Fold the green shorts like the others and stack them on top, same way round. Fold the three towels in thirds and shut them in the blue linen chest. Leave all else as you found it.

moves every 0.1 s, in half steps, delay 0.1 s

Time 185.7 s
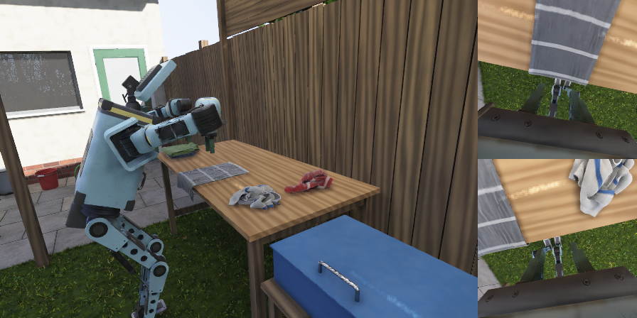C516 R456583587500600500548500412049e466531508 L417583659500600500548500412049e366544713

B502470500
B502469500
B502468500
B502467500
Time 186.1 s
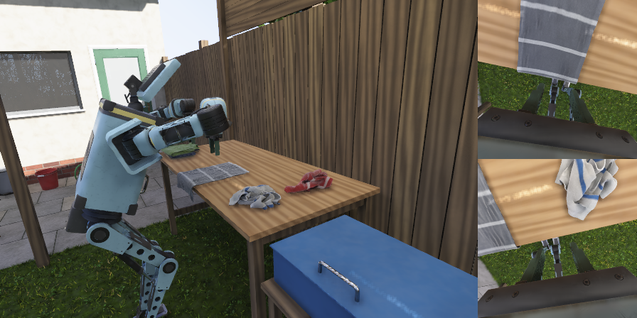C516 R464583574500600500548500412049e473531497 L425583647500600500548500412049e373544702

B502466500
B502466500
B502466500
B503465500
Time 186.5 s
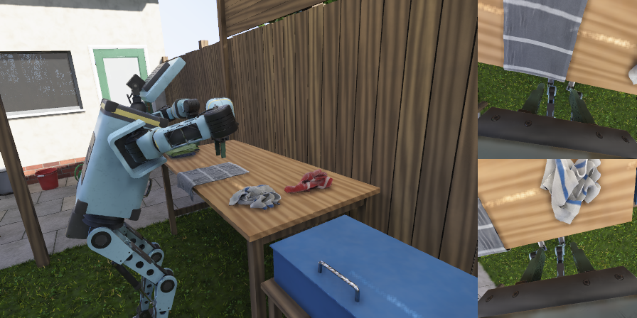C516 R472583561500600500548500412049e481531484 L433583634500600500548500412049e381544689

B503463500
B502463500
B502463500
B502462500
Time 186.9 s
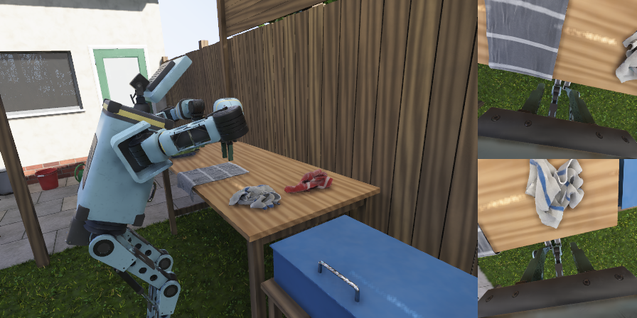C516 R480583550500600500548500412049e490531471 L441583622500600500548500412049e389544675

B502462500
B503461500
B503461500
B502461500
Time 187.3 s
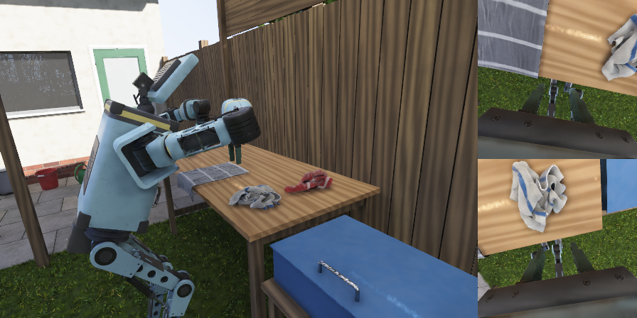C516 R490583533500600500548500412049e499531456 L451583606500600500548500412049e399544661

B502460500
B503460500
B503460500
B502459500
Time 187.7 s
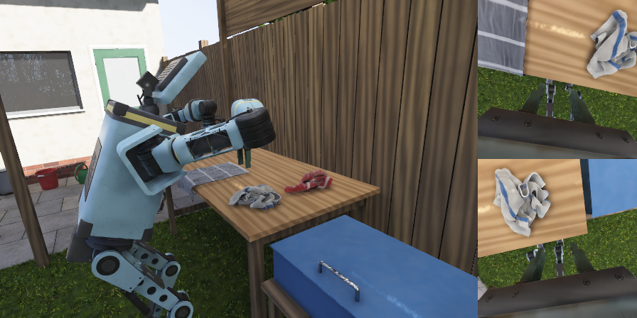C516 R499583518500600500548500412049e508531441 L460583591500600500548500412049e408544646

B502459500
B503459500
B503460500
B503460500
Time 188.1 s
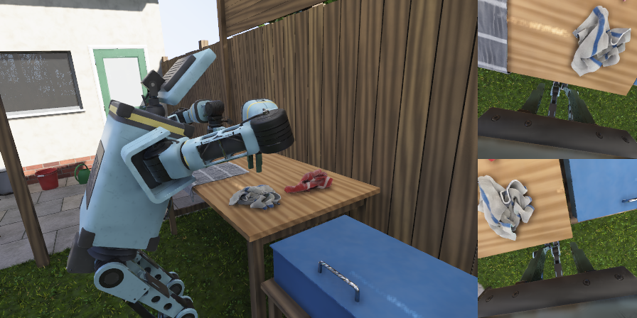C516 R509583503500600500548500412049e518531426 L470583575500600500548500412049e418544630

B502460500
B502459500
B502459500
B503460500
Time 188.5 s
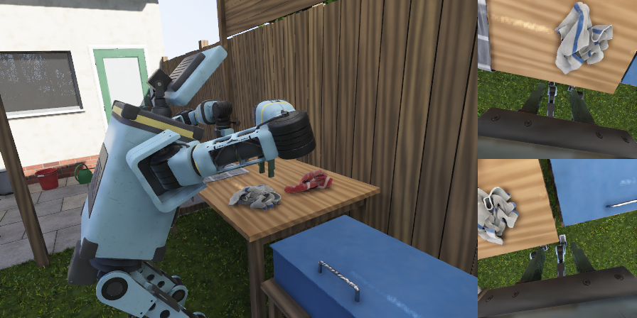C516 R517583490500600500548500412049e528531410 L478583562500600500548500412049e427544615

B503460500
R501500502 B503460500
B502461500
B502461500
